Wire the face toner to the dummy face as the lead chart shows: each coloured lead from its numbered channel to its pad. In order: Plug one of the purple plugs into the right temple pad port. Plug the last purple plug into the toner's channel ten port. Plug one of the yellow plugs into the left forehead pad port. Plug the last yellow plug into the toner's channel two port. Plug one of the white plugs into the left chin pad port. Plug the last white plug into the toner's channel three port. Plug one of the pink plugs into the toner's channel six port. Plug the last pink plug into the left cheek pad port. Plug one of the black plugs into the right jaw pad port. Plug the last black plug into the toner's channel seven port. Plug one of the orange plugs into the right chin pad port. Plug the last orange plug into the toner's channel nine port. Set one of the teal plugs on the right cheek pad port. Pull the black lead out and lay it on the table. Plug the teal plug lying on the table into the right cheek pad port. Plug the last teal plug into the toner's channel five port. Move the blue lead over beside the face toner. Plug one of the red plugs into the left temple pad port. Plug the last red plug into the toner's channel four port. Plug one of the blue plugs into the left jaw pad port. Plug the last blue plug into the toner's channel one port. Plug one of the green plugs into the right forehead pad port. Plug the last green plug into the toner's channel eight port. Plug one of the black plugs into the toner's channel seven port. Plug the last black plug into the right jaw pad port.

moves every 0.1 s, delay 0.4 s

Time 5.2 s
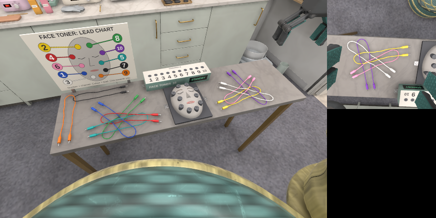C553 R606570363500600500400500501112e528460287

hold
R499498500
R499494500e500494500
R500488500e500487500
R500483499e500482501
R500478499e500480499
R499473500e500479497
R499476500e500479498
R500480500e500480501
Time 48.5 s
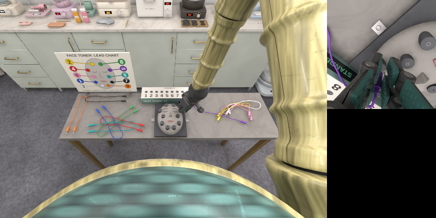C553 R528681380484594529413500451011e546509344

R500499500
R500495500
R500495501
R500497502
R500502502
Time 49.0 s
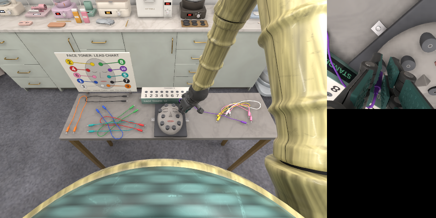C553 R528681380484594529413500451011e546509344

R500505501
R500505500
R500504500
hold
hold
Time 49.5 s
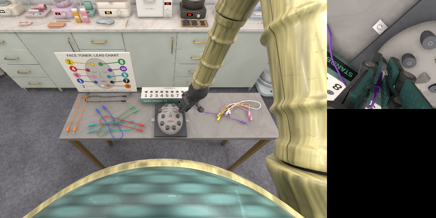C553 R528681381484594529413500451011e547509344

R500499499
R500495499
R498494499
R496497498
R497502498
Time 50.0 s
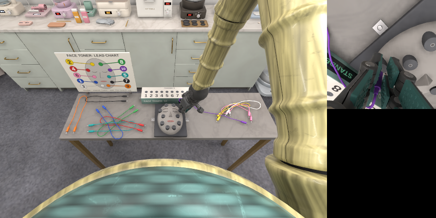C553 R528682381484594529413500451011e547509344

R499506500
R500506501
R500504500
hold
hold
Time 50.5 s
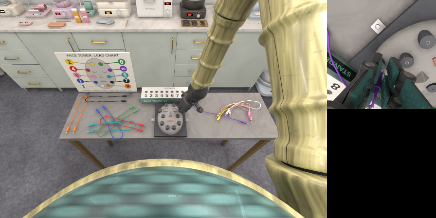C553 R527681380484594529413500451011e545509344

R500499500
R500495500
R500494502
R500497503
R500502502
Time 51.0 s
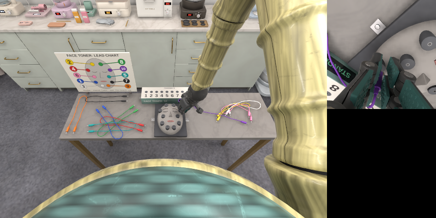C553 R527682380484594529413500451011e546509344

R500506501
R500506500
R500504500
hold
hold
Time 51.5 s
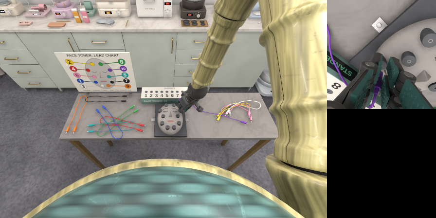C553 R527680381484594529413500451011e546508344

R501501499
hold
R501501499
R502502498
R502503498
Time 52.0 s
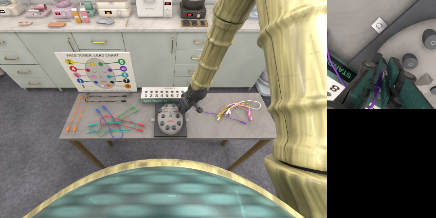C553 R527682381484594529413500451011e546510344

R502503498
R502503499
hold
hold
R502504499
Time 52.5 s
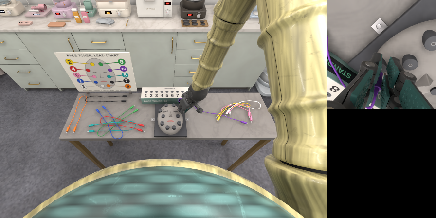C553 R527682381483594529413500451011e547510345

R502507499
R502509499
R501509500
hold
hold
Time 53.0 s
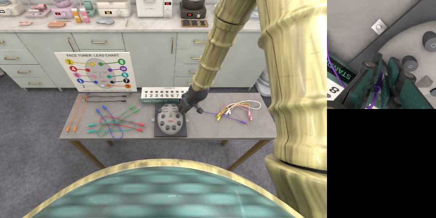C553 R528683381483594529413500451011e547511345

R501501501
R501497500
R501496500
hold
hold
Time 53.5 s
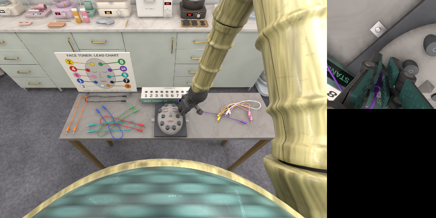C553 R527685381483594529413500451011e547512346

R501499500
R501500500
R501501500
R501501501500500500510
R501501501500500499509
R500501500
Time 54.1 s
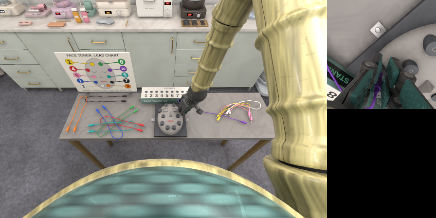C553 R527685381484595528413500451011e546512346

hold
R499497499
R501485497
R504471495499500500500
R512464494495498498500
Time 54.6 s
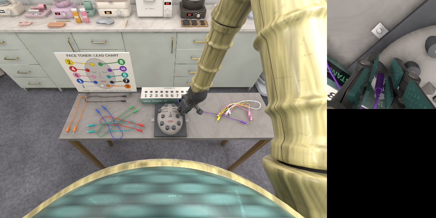C553 R528685381484594529413500451020e545513346

R519465495492496495524
R522474498488495493500
R522484500486493491500
R521489502486493490500
R520492501486493490500
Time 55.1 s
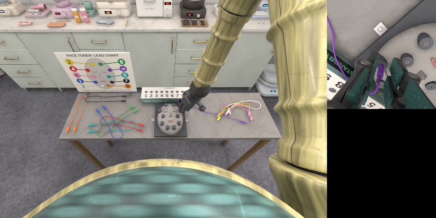C553 R531673379486596524414500449020e552500338

R520493501486493489500e504505504
R520495502486493488500
R519496502487493488500
R518497502487493488500
R517498502487493488500
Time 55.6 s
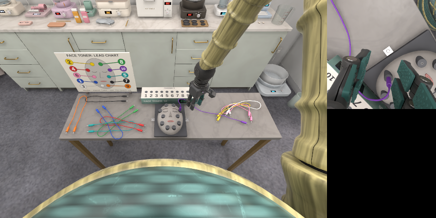C553 R543665378501600499421500439044e559497336

R517499502488493487500
R518500502488493487500
R517500502488493487500
R517501502489493486500
R516501502490492486500
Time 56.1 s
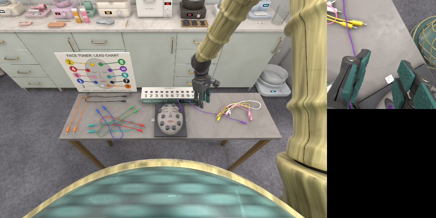C553 R553663379523594476430500429044e552503340

R516502501490492486500
R516503501490493485500
R516503501490493485500
R516504501491493485500
R516505501491493485500e482529510
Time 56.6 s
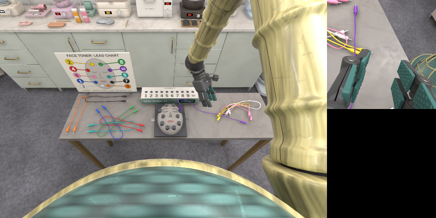C553 R563663380549579463440500420044e538513345

R516505501491492484500e493529511
R519507500492492484500e498529511
R522509500493493485500e500530511
R531512499495494488500e503529511
R541515498496495491500e507527510
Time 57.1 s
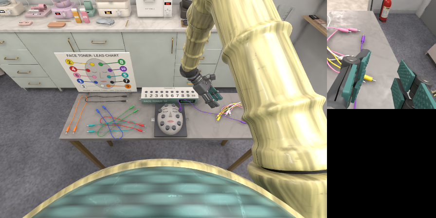C553 R572665381572555458450500413044e528528351

R547518496498498495500e513523509
R548521496e520521509
R547523496e524521509
R544525496500499500500e524522508
R538526496e521523507
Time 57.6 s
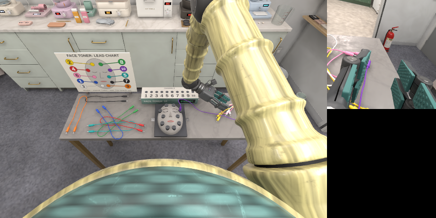C553 R586670380586534462459500409044e530540356

R531525496e517523506
R521522496
R512518496
R504511497
hold
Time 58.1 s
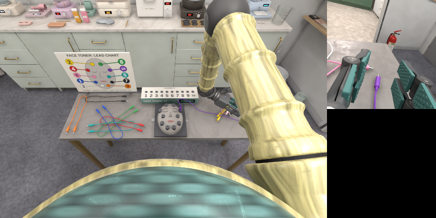C553 R612684378586532461459500409044e544555361

hold
hold
hold
R502507493500500500482
R504514487
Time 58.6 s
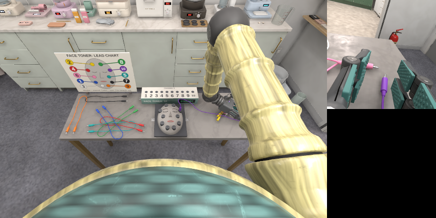C553 R617691376587533462460500408044e545560361

R504514487
R503510492
R501506496
R500503498
hold
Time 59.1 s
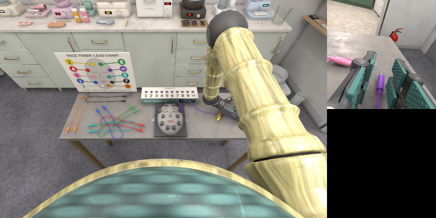C553 R618695373587533462460500408026e545562362

R500500500500500500485
hold
hold
hold
R500500500500500500497
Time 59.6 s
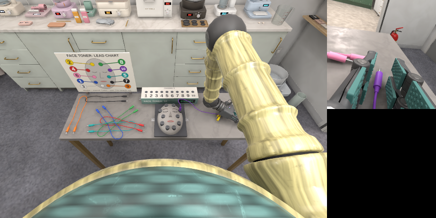C553 R618697371587533462460500408026e545564362

R500503499
R500507499
hold
R500507499500500501494
R500507499500500501494
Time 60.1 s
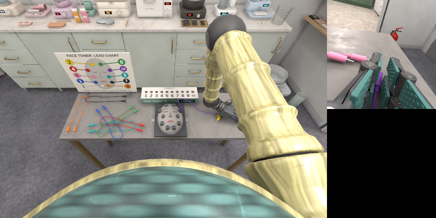C553 R619697371587533462460500408011e545565362

R500507499500500501494
hold
hold
R498494501e504488499
R494480503501500503500
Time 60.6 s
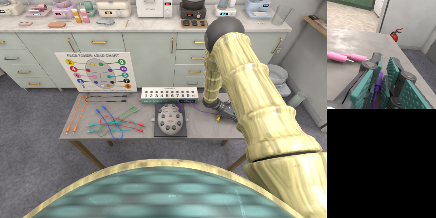C553 R619697372587531462460501408011e545566363

R486465508502498505500
R477459512503496507500
R475463515504494510500
R479471515504492514500e505447486
R483478514504491516500e512449485
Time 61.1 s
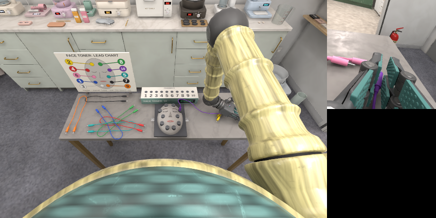C553 R616692372586534463460500408011e545560361

R484480513504491516500e514453484
R483481512504491516500e517458484
R483482513503491516500e522461483
R483484514502490516500e527464483
R484485514502490516500
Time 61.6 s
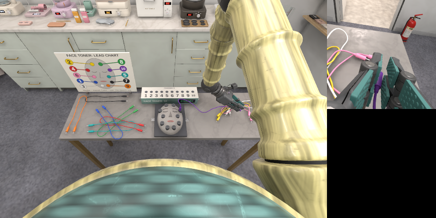C553 R605675380580556479474500403011e544532355

R484485514502491517500
R483485515501491517500
R483486516500491517500
R483487516499491517500
R483488517499490517500
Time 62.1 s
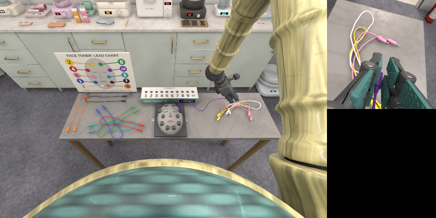C553 R595665389560580497494500400011e560509343

R482489516498490516500
R481490516498491516500
R481491517497491517500
R481491518496491517500e560524489
R480492519496491517500
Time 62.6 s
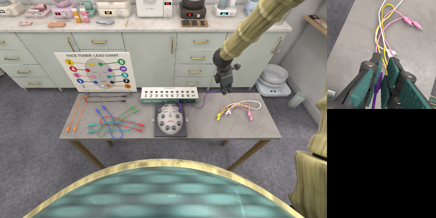C553 R585658398533594504513500401011e586502334

R479494519496491516500
R478494519495490516500
R476495519494490516500
R476497519494491516500
R471501523493491515500
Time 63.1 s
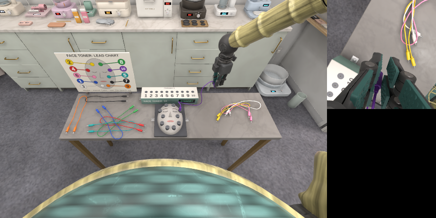C553 R575653407505600502528500404011e609511329

R467506525493492514500
R468516522495494510500
R476524516497497506500
R486525508
R495522501500500501500
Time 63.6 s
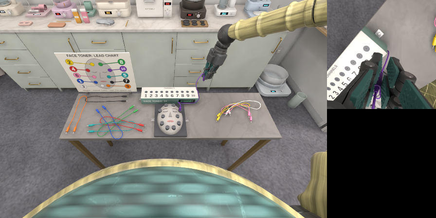C553 R559652420476596487546500411011e619534336

R499513499
R500505499
hold
hold
hold
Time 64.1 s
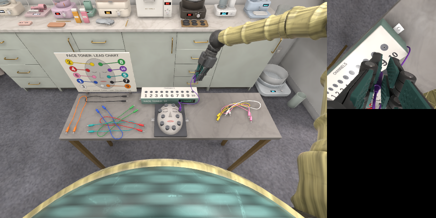C553 R553662424471594484549500413011e615545342

hold
R500505499
R502511498
R502524498e501517504
R501534499
R500531500
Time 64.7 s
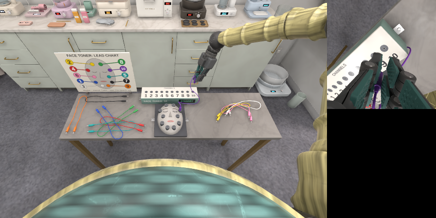C553 R553663424471594484549500413011e615546342

R499519501
R498511499
R499508498
R499508500
R499508501
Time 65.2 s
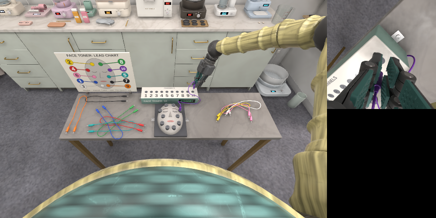C553 R554676424471594484549500413011e613554345

hold
R500503499
hold
hold
R500506499
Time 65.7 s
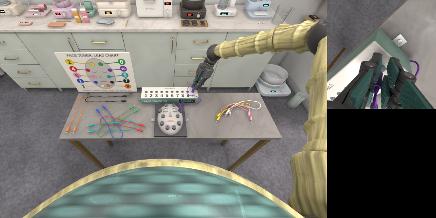C553 R553681424471594484549500413011e613557346

R500510499
R500511499
R500511499
R500511499
R500506499
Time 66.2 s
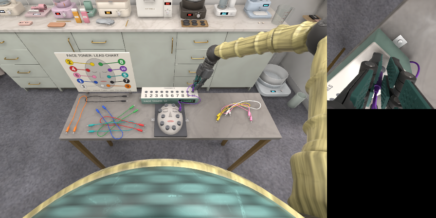C553 R553681424471594484549500413011e613557346

R500503499
R500500499
hold
R500499499
hold
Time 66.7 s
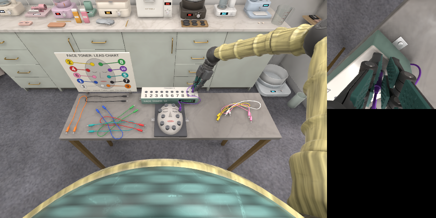C553 R553683424470594484549500413011e613559347

hold
R501503499
R501506499
R500507500
hold
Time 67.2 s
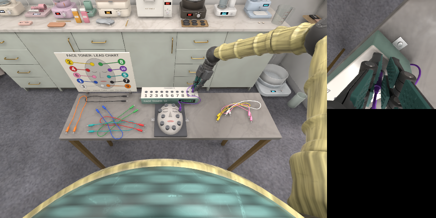C553 R553683424471594484549500413011e613558346

R500507499
R500506498
R501506499
hold
R499506499
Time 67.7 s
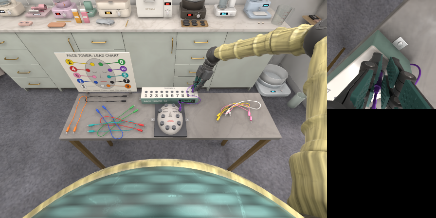C553 R553683425470594484549500413011e613559347

R498506498
R499506498
R500507499
hold
hold
R499503499
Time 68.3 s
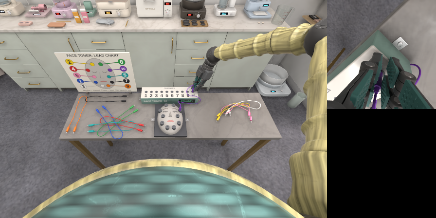C553 R553683424471594484549500413011e613559347

R499500499
R500499499
hold
hold
R500502499
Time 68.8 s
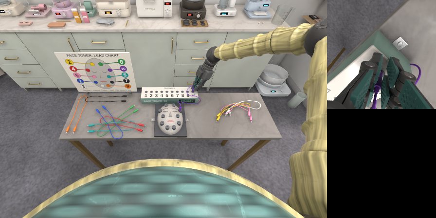C553 R553683424471594484549500413011e612558346

R500504499
hold
R500504499500500499510
R500504499500500499509
hold
R499503500
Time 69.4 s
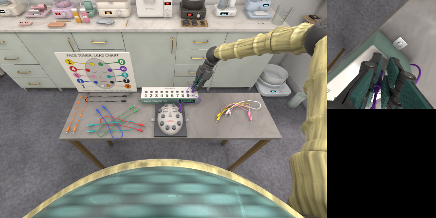C553 R553683424471594484549500413011e613558346

R500501500
R502488501
R506473502
R514466501502504497500e511474489
R520469497504509493540e511466486
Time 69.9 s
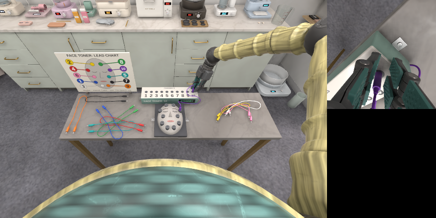C553 R553683424472595485549500413019e612558347

R520477493504512491540
R519485492504514490540
R517490493503514489540
R516491492503514488536
R516491492502515488500
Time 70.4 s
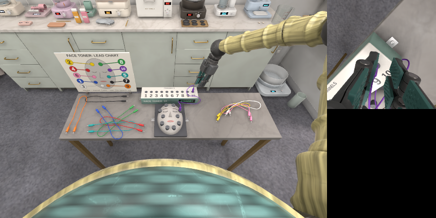C553 R560670424477597490541501409034e616543341

R515491492502515488500
R515492492501514487500
R514492493500514487500
R514492493499514488500
R514493493499514488500
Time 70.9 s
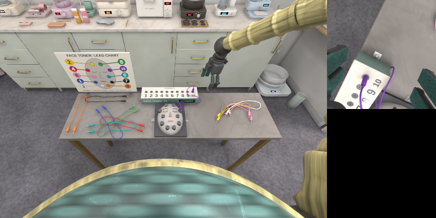C553 R570665419495600500514500401100e607524338

R513494493498514487500
R512494493498514487500e467492506
R512495494497514488500e472497506
R513495494496514488500e472500507
R513495494496514488500
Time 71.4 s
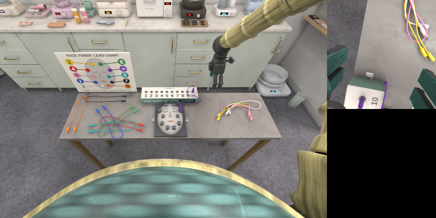C553 R578661415517598498487500401100e589513340

R513496494495514489500
R513497494494514489500
R513497495494514489500
R514498495494514490500
R515499495493514490500
